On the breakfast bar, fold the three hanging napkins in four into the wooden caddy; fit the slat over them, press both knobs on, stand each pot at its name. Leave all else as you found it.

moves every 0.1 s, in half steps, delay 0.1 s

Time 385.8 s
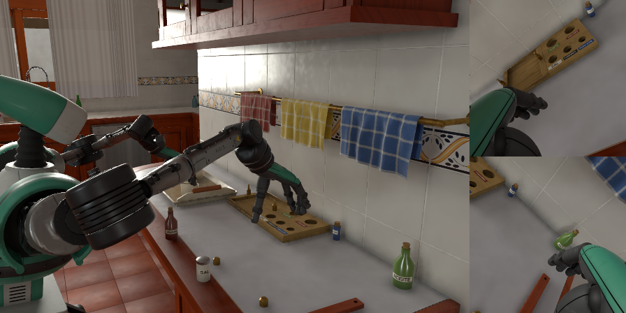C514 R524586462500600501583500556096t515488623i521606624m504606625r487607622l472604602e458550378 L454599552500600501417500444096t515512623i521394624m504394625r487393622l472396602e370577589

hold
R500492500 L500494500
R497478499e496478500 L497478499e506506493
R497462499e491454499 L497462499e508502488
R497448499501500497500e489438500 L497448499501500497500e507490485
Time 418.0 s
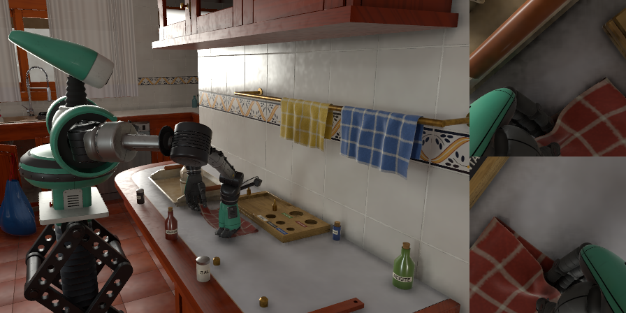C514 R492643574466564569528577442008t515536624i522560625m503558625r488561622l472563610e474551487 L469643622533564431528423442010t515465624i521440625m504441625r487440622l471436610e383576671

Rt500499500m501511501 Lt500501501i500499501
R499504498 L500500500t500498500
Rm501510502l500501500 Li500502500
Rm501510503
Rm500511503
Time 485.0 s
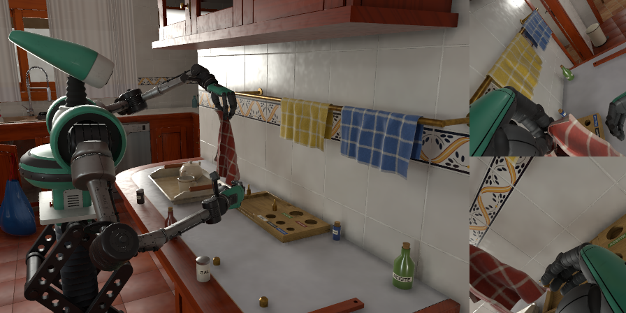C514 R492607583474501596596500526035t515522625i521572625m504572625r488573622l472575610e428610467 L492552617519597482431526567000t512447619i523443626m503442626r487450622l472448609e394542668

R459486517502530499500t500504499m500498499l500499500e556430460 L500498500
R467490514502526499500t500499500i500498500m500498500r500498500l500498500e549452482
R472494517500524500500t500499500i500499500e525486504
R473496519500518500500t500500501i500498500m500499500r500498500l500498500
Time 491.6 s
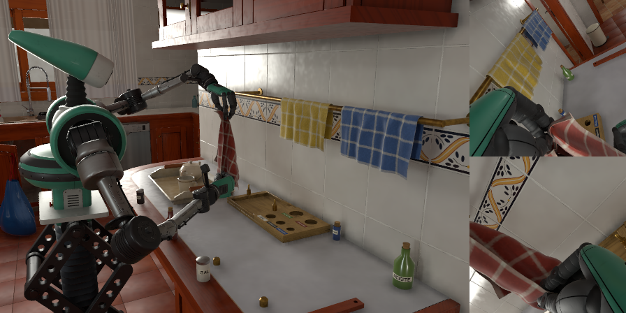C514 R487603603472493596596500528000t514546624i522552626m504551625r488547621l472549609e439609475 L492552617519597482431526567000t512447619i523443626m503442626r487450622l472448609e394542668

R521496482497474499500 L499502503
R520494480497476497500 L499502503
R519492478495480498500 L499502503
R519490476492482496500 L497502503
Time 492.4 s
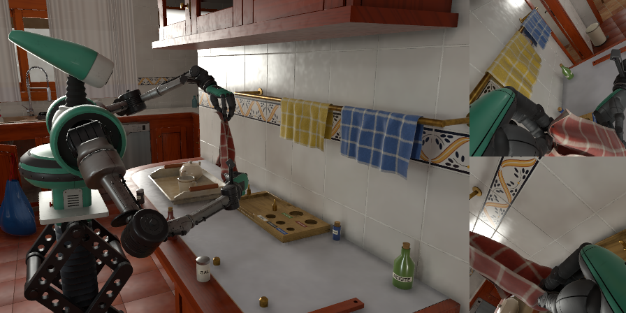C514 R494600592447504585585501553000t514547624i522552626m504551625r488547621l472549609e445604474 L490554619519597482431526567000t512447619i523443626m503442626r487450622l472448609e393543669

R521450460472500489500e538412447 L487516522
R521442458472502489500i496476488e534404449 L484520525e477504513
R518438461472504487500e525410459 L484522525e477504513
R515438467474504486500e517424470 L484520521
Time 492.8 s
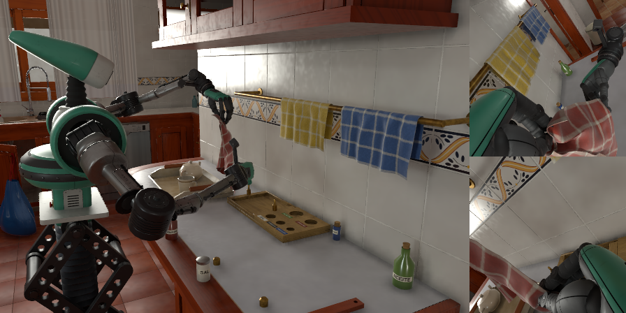C514 R498591584448524582585504552000t514547624i522552626m504552625r488547621l472549609e452587464 L488558624519597482431526567000t512447619i523443626m503442626r487450622l472448609e389545672

R512442474477502483500e513440482 L488520515
R508448482479498484500 L492518512
R504454492483496483500 L495516504
R501460497486494480500t506535479 L498514501
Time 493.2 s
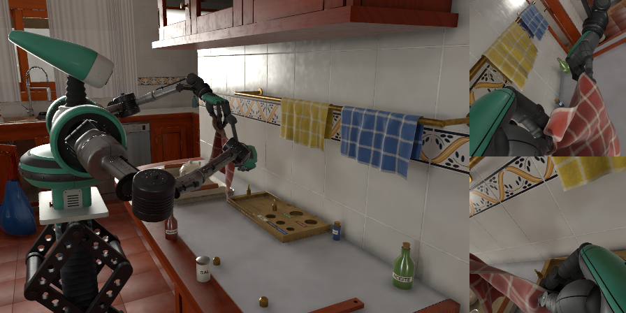C514 R501580579453543577586503551000t514547624i522553626m504552625r488547621l472549609e455574460 L485562626519597482431526567000t512447619i523443626m503442626r487450622l472448609e385547674

R500462500489492476500 L497512499
R497462499489492476500 L497510499
R497464499488492474500 L497510497
R497466499490492474500 L497508497
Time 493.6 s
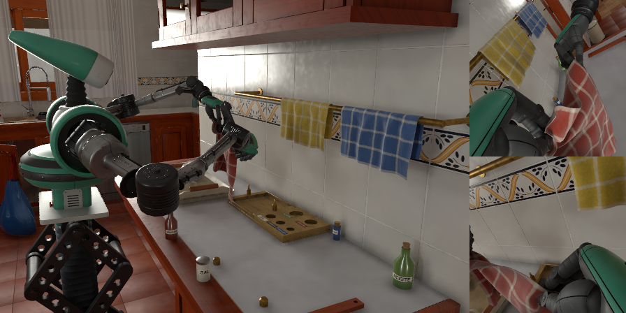C514 R501573578457557571583494555000t514548623i523553626m504552625r488547621l472549609e457571461 L485565626519597482431526567000t512447619i523443626m503442626r487450622l472448609e384548674

R496466500491492471500 L497510497
R496466500491492471500 L499510498
R496468500490492472500 L499510498
R496470500490492474500 L497508499
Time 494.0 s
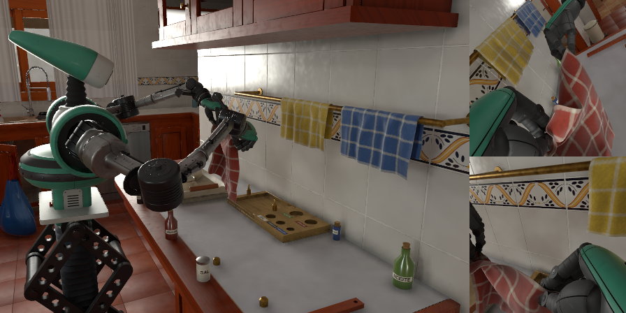C514 R500566578466569564577481561000t514548623i523553626m504552626r488547621l472549609e459569462 L485567626519597482431526567000t512447619i523443626m503442626r487450622l472448609e384549674

R496470500490494474500 L497510497
R496468500490494474500 L497510497
R496468500490496474500 L497512497502500499500
R496470500490498474500 L497512497
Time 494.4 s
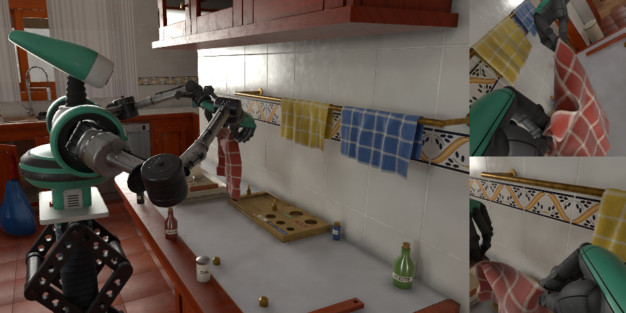C514 R500560578478579557570472566000t514548623i523553626m504552626r488547621l472549609e461567464 L484569625519597482431526567000t512447619i523443626m503442626r487450622l472448609e383550675

R496470501491500476500 L498514494
R494470502490502478500 L498516494
R495470504488504479500 L498520490
R494470507484506480500 L501524485
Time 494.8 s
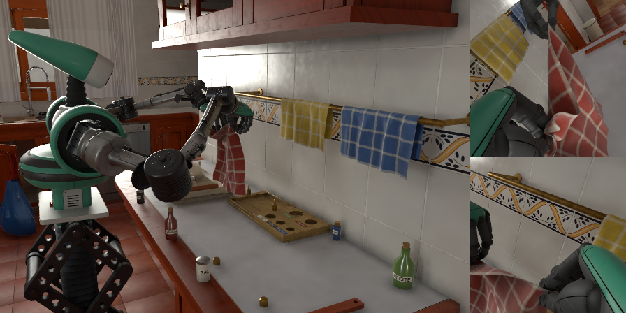C514 R500555578492585551565465568000t514549623i523553626m504552626r488547621l472549609e463565466 L484572624519597483431526567000t512447619i523443626m503442626r487450622l472448609e383551675

R493470509482508481500 L504526477
R492470512482510481500 L507530472
R490470514482510481500 L507532467
R490472514480510482500 L507534467
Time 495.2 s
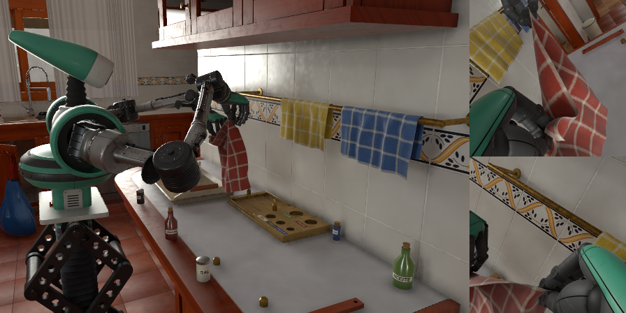C514 R499549579507591540564465568000t514549623i523553626m504552626r488547621l472549609e467561472 L485578619519597483431525567000t512447619i523443626m503442626r487450622l472448609e384553675

R492478512484508487500 L505526474
R496486508490506491500 L504516483
R499492503 L502508493
hold
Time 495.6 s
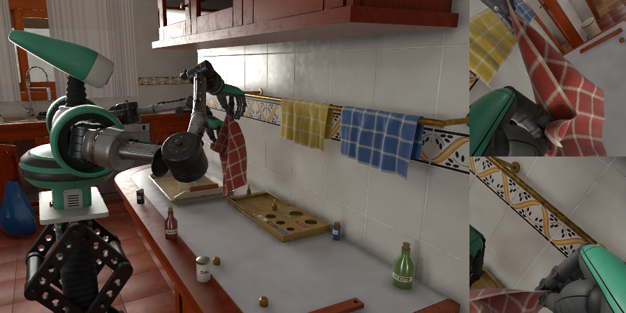C514 R498545581517594531565466568000t514549623i523553626m504552626r488547621l472549609e471557479 L486583614519597483431526568000t512447619i523443626m503442626r487450622l472448609e386555674

hold
hold
hold
hold
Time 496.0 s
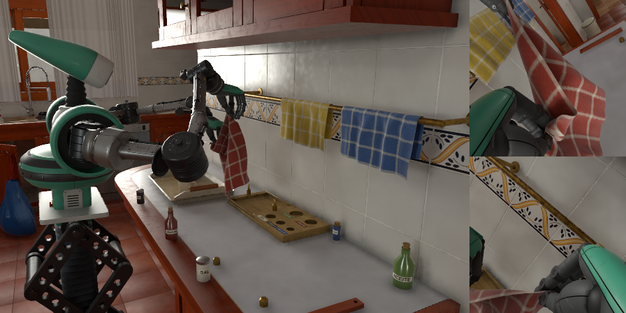C514 R498545581517593531565465568000t514549623i523553626m504552626r488547621l472549609e471557479 L486583614519597483431526567000t512447619i523443626m503442626r487450622l472448609e386555674

Lt507478486i497523489
Lt506488493i497515493m501507495r500495501l499495501
Lt504512502i499497498m501494498r500489500l498486501
Lt504531505i500484499m501488499r500480500l500478500
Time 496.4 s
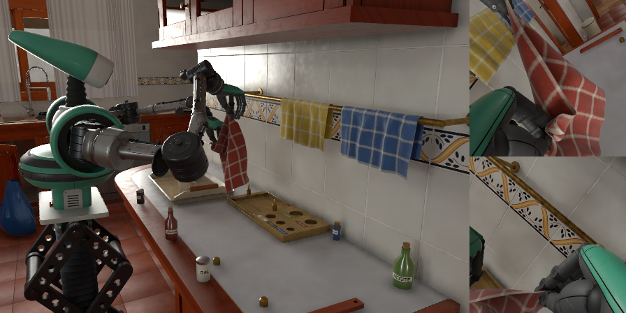C514 R498545581517593531565465568000t514549623i523553626m504552626r488547621l472549609e471557479 L486583614519597483431526567000t511448619i521443626m503442626r487448622l472446610e386555674

Lt504536506i499481500m501485500
Lt502528503i499483500m500487500r501490500
Lt500511501i500494500m500493500r500492500l501494499
Lt500502500m500498500r500494500
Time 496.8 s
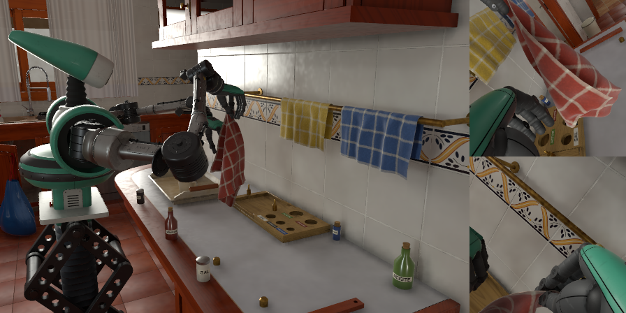C514 R498545581517593531565465568000t514549623i523553626m504552626r488547621l472549609e471557479 L486583614519597483431526568043t516482624i521424625m504426625r488430622l472426609e386555674

Li500502500
Lt500498500l500499500
hold
hold
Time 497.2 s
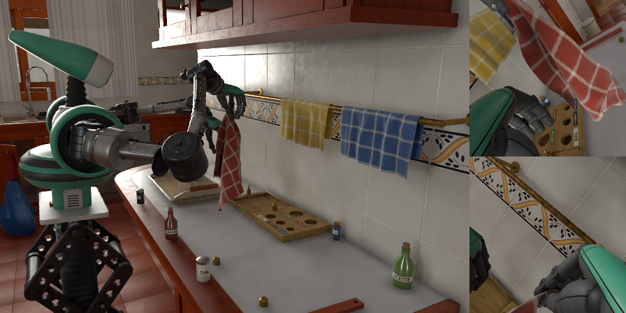C514 R498545581517593531565465568000t514549623i523553626m504552626r488547621l472549609e471557479 L486583614519597483431526568042t516482624i521425625m504425625r487425622l472422609e386555674

hold
hold
hold
R498498501 L497496503497498499500
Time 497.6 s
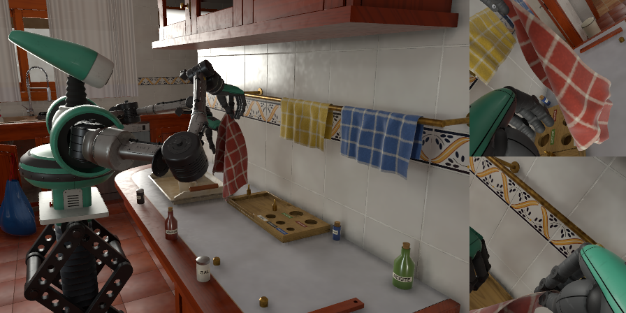C514 R498545581517593531565465568000t514549623i523553626m504552626r488547621l472549609e471557479 L486583614519597483431526568042t516481624i521425625m504425625r487425622l472422609e386555674

R498496501 L493492511496496495500e480496510
R500492500e500490500 L486486525491492488500e459502517
R500488500 L480484533487490483500e446512520
R498486501 L484484532486490484500e447514518
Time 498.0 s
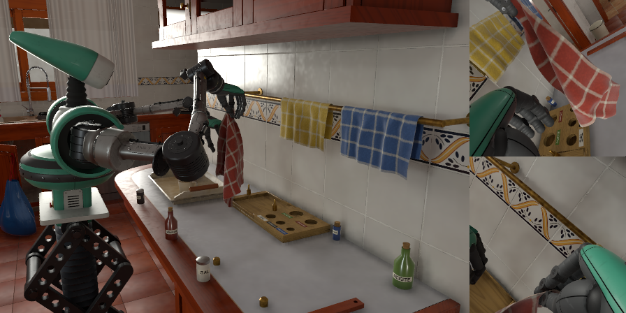C514 R498544581517594531565466568000t514549623i523553626m504552626r488547621l472549609e471557479 L484581618525595479430532563042t516481624i521425625m504425625r487424622l472422609e382555675

R498490501 L489492521484490487500
R500492500 L493496511486490490500
R501494497 L497498503487490494500
R501496497 L500500500487490494500
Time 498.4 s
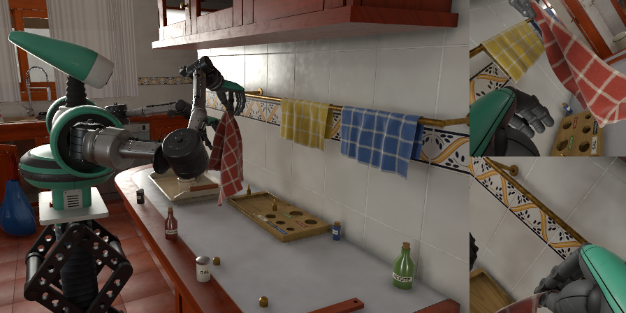C514 R498542581517593531565465568000t514549623i523553626m504552626r488547621l472549609e471555480 L482580621535589472429545554041t516481624i521425625m504425625r487424622l472422609e373558678

R499494498 L498502501485490495500
R498494501 L496502501485490495500
R498494501 L498500501485490495500i500499500r500501500l500501500
R500494500 L498502501486490497500i500501500m500501500
